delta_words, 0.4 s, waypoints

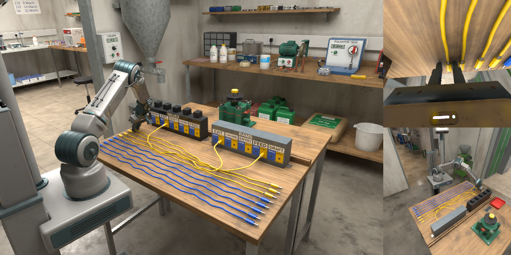R -363 648 1455, -39 86 32, -63 -1 -77, 22. Base. Camera 664, -1 41 91, 100 4 0

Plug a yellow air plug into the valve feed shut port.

R down 2 tipaway 0 close 22 B500500500
